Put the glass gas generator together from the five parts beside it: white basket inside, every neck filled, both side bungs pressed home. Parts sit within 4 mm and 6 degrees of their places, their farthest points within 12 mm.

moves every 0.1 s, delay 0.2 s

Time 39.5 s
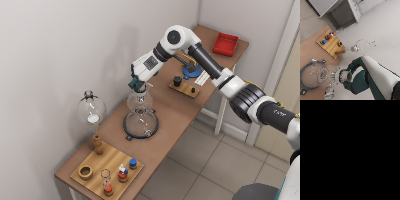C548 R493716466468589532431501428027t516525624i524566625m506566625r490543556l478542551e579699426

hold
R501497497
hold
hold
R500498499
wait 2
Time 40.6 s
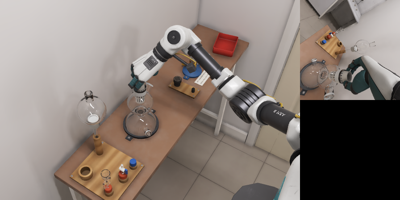C548 R493715465468589532431501428028t516524624i524567625m506566625r490543556l478542551e579699426

R501493497t500491500i500512500m500512500r500499502l500499501
R502490496t500493500i500510500r501497503l501497503
R501484494499501500500m500507500r500498506l501498505
R497479491498502499500r500499504
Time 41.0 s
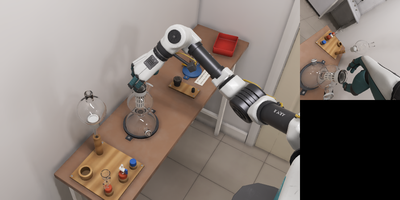C548 R494714465468589532431501428043t516517624i524575626m506574625r490542557l478541551e579699427

R488474486496504498500t499500500l500500502
R479471482494507496500r500500502l500500502
R471468478492510495500r500500502
R466464476490511495500r500500502
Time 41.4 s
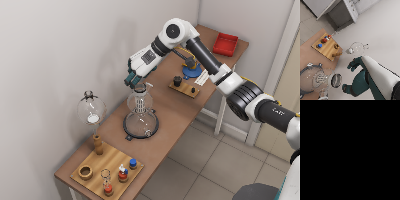C548 R491706461471591529428500431049t515515624i524579625m506579625r490540561l478539556e576697427

R465463474489512495500r500500502l501500502
R465463473489513495500r500500502
R465467470490513495500r500500502
R464471467490513495500l500500501
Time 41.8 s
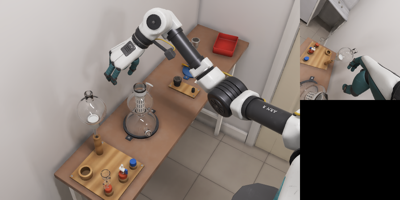C548 R478693452482596520418496443049t515515624i524579625m506579625r490540564l479539558e561689424

R464480467490513494500
R465487468491513494500
R471495472493511494500
R478500478494509495500
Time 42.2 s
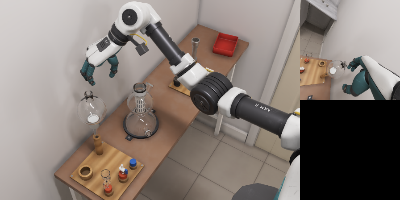C548 R464683439493599508409497460049t515515624i524579625m506579625r490540566l478539559e547678418

R486503486496506497500
R493504492498504499500
R498502496499502500500
R500500498
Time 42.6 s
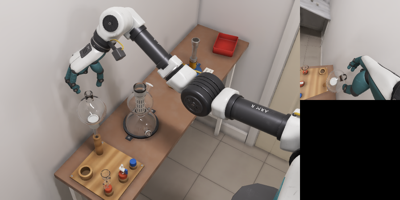C548 R455684431500600500405500470049t515515624i524579625m506579625r490540566l478539559e539673412

hold
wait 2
R501502499t500505500i500495500m500495500
R501508499
R501514499t500505500i500495500m500495500
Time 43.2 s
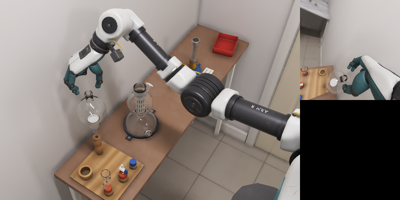C548 R455685431500600500404500471049t515515624i524579625m506579625r490540566l478539559e539674412

R501517499t500504500i500495500m500495500
R501516499501501500500t500504500i500495500m500495500
R501512498t500504500i500494500m500495500
R501506498t500504500i500494500m500495500
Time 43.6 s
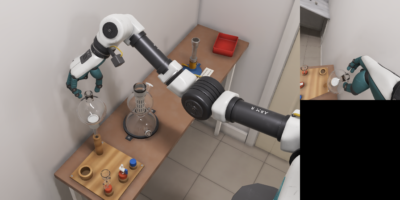C548 R455690431500600500404500471037t515520624i524573625m506572625r490540566l478539559e540677411

Rt500505500i500494500m500495500
Rt500505500i500494500m500495500
Rt500505500i500494500m500495500
Rt500505500i500494500m500495500
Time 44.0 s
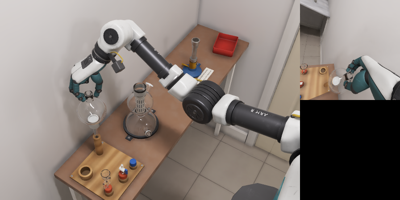C548 R455694431500600500404500472025t515525625i524565626m506566625r490540566l478539559e541680411

Rt500500499i499500500m500494500
Rt500506499i499497499m500498499
Rt501513497i498494498m500496498r500500498l501500498
Rt501516496i499493498m500496497r500500497
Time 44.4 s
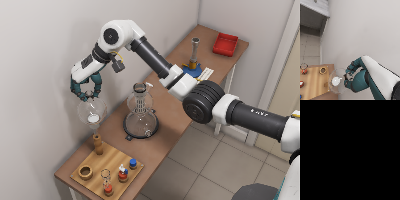C548 R455694431500600500404500472020t515526625i524562626m506561626r490540566l478539559e541680411

Rt501514496l501501497
Rm499495497r500500497
Ri499492498r500500497l501500498
Rl500500498
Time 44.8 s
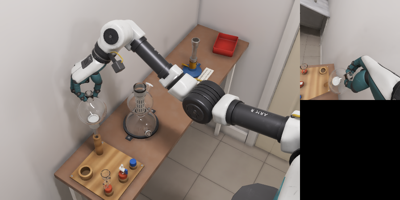C548 R455694431500600500404500472018t515529624i524561626m507562625r490540562l479540556e541680411

R500495498m500494498r500500497l500500498
R500490498
R500481498t502514496i498492497r500501497l500501498
R501471498t502515496i498491497m500493497l500501498
R501460498t502517495i498490497m500492497r500501498l500501498
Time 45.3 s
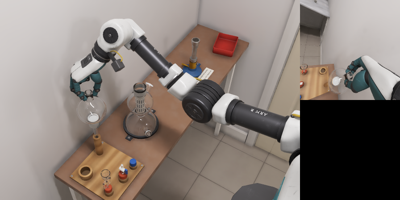C548 R455692431500600500404500472018t514529624i525561626m506562625r490540559l479540554e540679411

R501452498r500501498
R501449498t503518495l500501499
R501454498i498490496r499501499
R505462503
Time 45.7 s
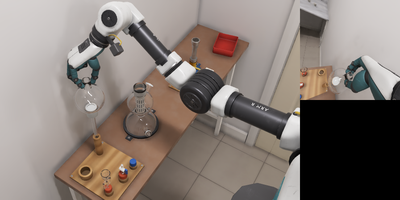C548 R455677431500600500404500472017t514529624i524561626m507561625r490542556l478541552e538670412

R513466510500501499500
R522468519500502499500
R528467525500504500500
R530466528500504501500
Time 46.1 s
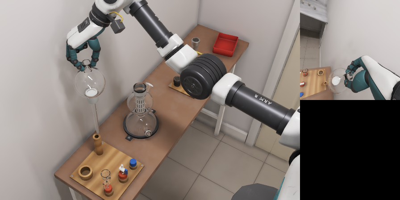C548 R458662434501600500404501473017t515529625i525561626m507561625r490542556l478542551e538657413

R531464528500504502500
R531464527500504502500
R533466527500505502500
R535470528500505501500
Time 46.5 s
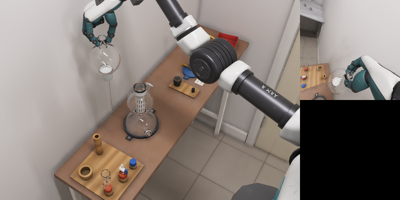C548 R470650446499600500402499478017t515529625i525561626m507561625r490542556l478542551e544649419

R537474529500505500500
R536482528501505499500
R532490525501504498500
R525497519501503498500
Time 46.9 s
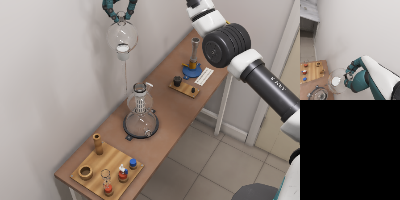C548 R484639458498600500401498485017t515529625i525561626m507561625r490542556l478542551e552641425

R516501511
R509502504501501499500
hold
hold
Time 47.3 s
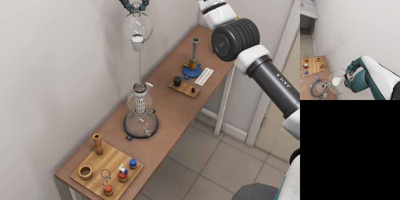C548 R493639466500600501401500489017t515529625i525561626m507561625r490542556l478542551e558640428

hold
hold
hold
hold
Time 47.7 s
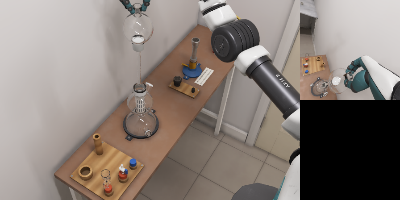C548 R493639466500600501401500489017t515529625i525561626m507561625r490542556l478542551e558640429

R501498498
hold
hold
hold
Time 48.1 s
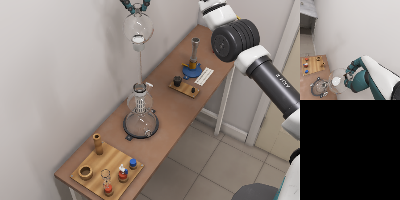C548 R493639466500600501401500489017t515529625i525561626m507561625r490542556l478542551e558640429

hold
hold
R501500496
R501503496
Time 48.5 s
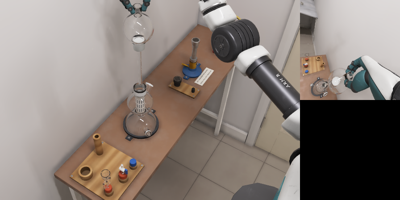C548 R493639466500600501401500489017t515529625i525561626m507561625r490542556l478542551e558640429

R500505496
R500505496
R500506497
R501507498
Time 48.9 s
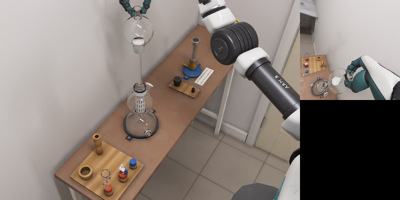C548 R493642466500600501401500489017t515529625i525561626m507561625r490542556l478542551e558643429

R501509498
R501509497
R501511497t504518495r500501500
R501511498
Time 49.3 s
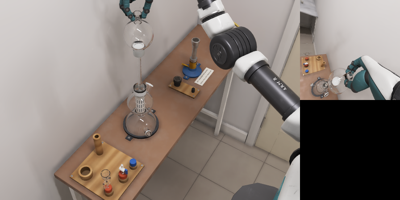C548 R493646466500600501401500489017t515529625i525561626m507561625r490542556l478542551e558647430

R500513498
R500514498
R501516498
R502517498
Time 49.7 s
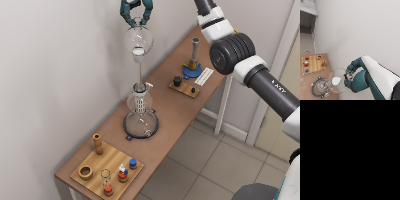C548 R493651466500600501401500489017t516529625i525561626m507561625r490543556l478542551e558653431

R502519499
R501521499
R501523499
R500526498
